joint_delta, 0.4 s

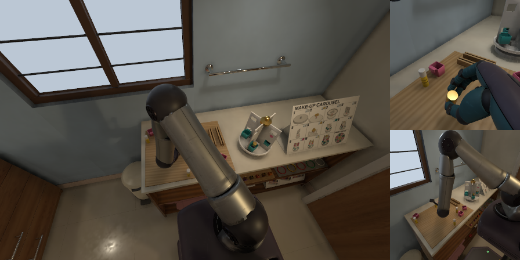R joints -30 56 5 113 77 -58 34, 526 116 103, 63 8 -77, 28 -95 13, 17, tips 15 31 124, 24 63 125, 7 63 125, -10 41 58, -22 41 52. Torso joints 794. Base. Head -11 52. Camera 16 141 852, 60 -12 -79, -20 -98 0

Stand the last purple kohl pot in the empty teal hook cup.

R627457494458740479429485t500506499i500497499m500497499r500500500l501499500 B500500500 E501500
